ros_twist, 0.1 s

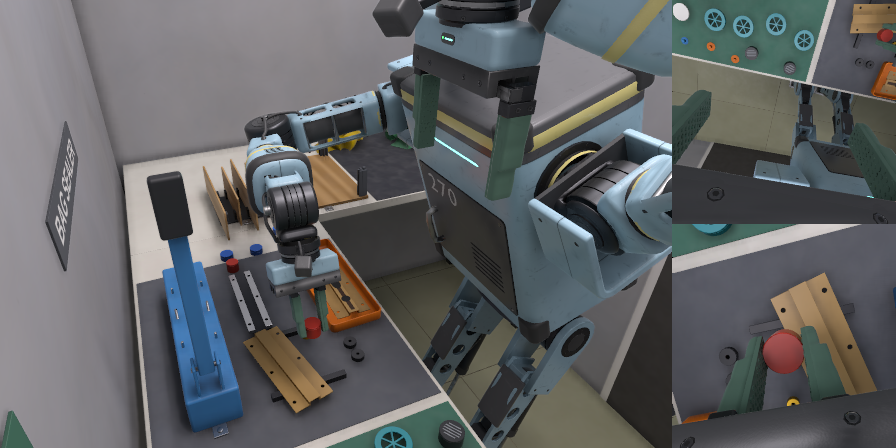R 411 54 954, 0 34 -94, 100 1 0, 28. L 335 289 1344, 0 0 -100, 0 -100 0, 110. Base. Camera 592 634 1529, -31 -79 -53, -93 37 -1

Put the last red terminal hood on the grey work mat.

right_twist: {linear: {x: -0.157, y: 0.146, z: -0.084}, angular: {x: 0.00, y: 0.00, z: 0.00}}
right_gripper: {position: 0.000}
left_twist: {linear: {x: 0.000, y: 0.000, z: 0.000}, angular: {x: 0.00, y: 0.00, z: 0.00}}
left_gripper: {position: 0.110}
cmd_vel: {linear: {x: 0.000, y: 0.000}, angular: {z: 0.00}}
